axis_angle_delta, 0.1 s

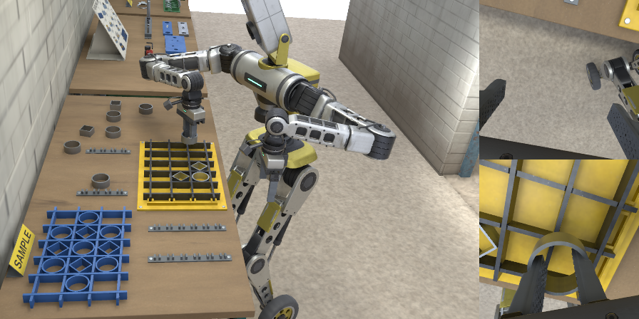R 298 -105 90, 0 0 -100, 0 -100 0, 28. L 325 345 151, 0 0 -100, -49 -87 0, 110. Base. Camera 1223 1248 975, -56 -65 -51, -79 61 10

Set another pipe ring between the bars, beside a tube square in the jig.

right position: -0.5 3.9 -0.5; rotation: 0.99 -0.10 0.13 0.2; gripper: 3.1
left position: 0.0 0.0 0.0
